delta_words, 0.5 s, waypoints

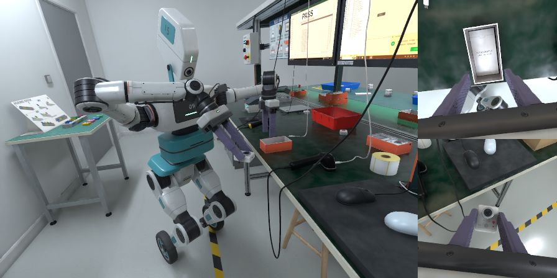R 81 285 605, 55 76 -34, -53 0 -85, 44. L 259 362 977, -1 100 0, 13 0 -99, 74. Base. Camera 1207, -4 35 94, 99 10 0

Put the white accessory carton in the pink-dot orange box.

R right 0 close 10 L left 145 up 53 near 36 tipaway 8 cw 29 tipleft 4 B500500500
